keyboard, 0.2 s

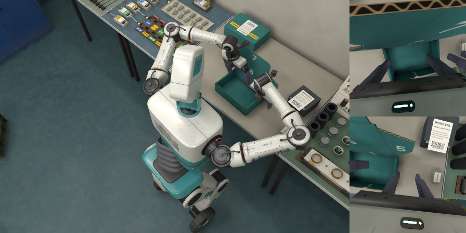R 334 1442 915, 20 96 18, 64 1 -77, 55. L 220 1439 1084, 23 97 -5, 62 -19 -76, 128. Base. Camera 1556, -8 86 51, 100 9 0

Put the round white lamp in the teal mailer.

R> d32 f1 s35 k3 q1 j3 L> a33 w33 i1 j1
